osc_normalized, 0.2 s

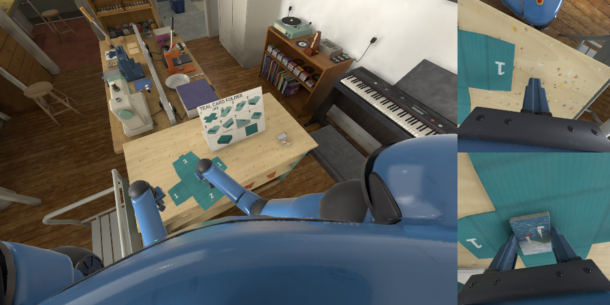R 460 58 21, 24 13 -96, -46 89 0, 60. L 345 299 46, 0 0 -100, -46 89 0, 0. Base. Camera 95 -14 876, 49 -11 -87, -21 -98 0

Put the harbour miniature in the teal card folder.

[0.002, -0.001, -0.004, 0.000, 0.000, 0.000, -0.57, 0.000, 0.000, 0.000, 0.000, 0.000, 0.000, 1.00, 0.000, 0.000, 0.000]
